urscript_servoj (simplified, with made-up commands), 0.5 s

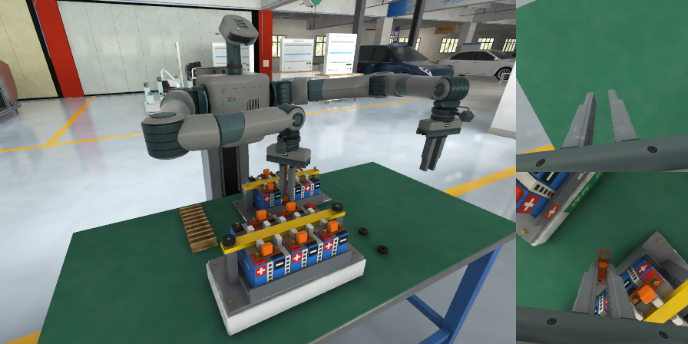R joints 89 24 -88 114 -90 91 -31, 517 -49 118, 0 0 -100, -87 -50 0, 13. L joints 99 48 -95 74 95 -93 10, 699 422 178, 0 0 -100, -27 -96 0, 21. Torso joints 658. Base. Camera 1094 -490 538, -79 45 -42, 51 86 -2
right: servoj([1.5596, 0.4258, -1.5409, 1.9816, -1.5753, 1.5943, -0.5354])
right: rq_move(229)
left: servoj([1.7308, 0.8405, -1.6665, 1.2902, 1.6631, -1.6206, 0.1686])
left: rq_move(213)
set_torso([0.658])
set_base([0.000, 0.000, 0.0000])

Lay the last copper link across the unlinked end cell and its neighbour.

right: servoj([1.6526, 0.2087, -1.4792, 1.9196, -1.4594, 1.6389, 0.0324])
right: rq_move(255)
left: servoj([1.7312, 0.8404, -1.6664, 1.2910, 1.6632, -1.6208, 0.1694])
left: rq_move(212)
set_base([0.000, 0.000, 0.0002])
